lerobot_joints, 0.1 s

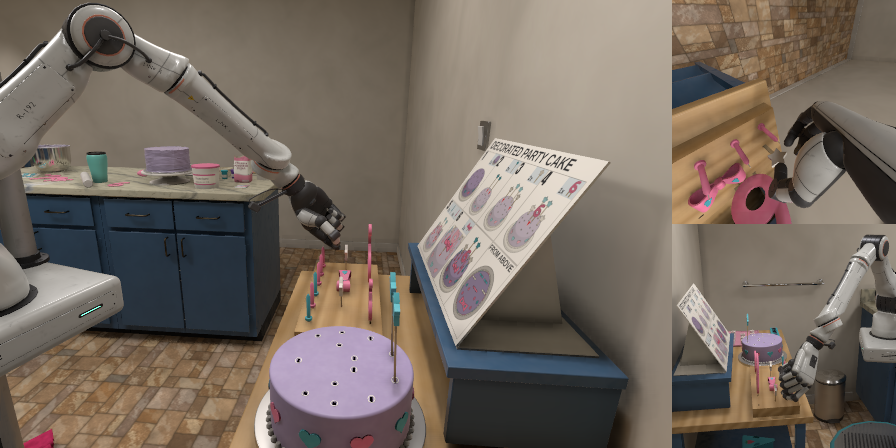R joints -60 36 93 -52 21 -40, 520 573 959, 81 -11 -57, -25 82 -52, 20, tips 24 37 154, 24 96 157, 9 62 106, -14 57 94, -30 55 85. Torso joints 571. Camera 827 -350 1306, -32 91 -28, 94 33 2
{"j1.pos": -59.5, "j2.pos": 36.2, "j3.pos": 93.3, "j4.pos": -52.0, "j5.pos": 20.6, "j6.pos": -40.2, "grip.pos": 15, "thumb_x.pos": 23.8, "thumb_y.pos": 37.2, "thumb_z.pos": 154.4, "index_x.pos": 24.3, "index_y.pos": 96.0, "index_z.pos": 156.8, "middle_x.pos": 8.5, "middle_y.pos": 61.6, "middle_z.pos": 105.6, "ring_x.pos": -14.0, "ring_y.pos": 56.8, "ring_z.pos": 93.8, "little_x.pos": -30.0, "little_y.pos": 55.3, "little_z.pos": 84.8, "t1.pos": 571.2}

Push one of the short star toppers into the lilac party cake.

{"j1.pos": -58.6, "j2.pos": 37.5, "j3.pos": 91.5, "j4.pos": -48.5, "j5.pos": 20.5, "j6.pos": -44.1, "grip.pos": 15, "thumb_x.pos": 24.0, "thumb_y.pos": 36.7, "thumb_z.pos": 155.1, "index_x.pos": 24.6, "index_y.pos": 96.3, "index_z.pos": 156.8, "middle_x.pos": 8.8, "middle_y.pos": 61.8, "middle_z.pos": 104.9, "ring_x.pos": -14.1, "ring_y.pos": 56.9, "ring_z.pos": 93.0, "little_x.pos": -30.2, "little_y.pos": 55.4, "little_z.pos": 84.1, "t1.pos": 571.2}
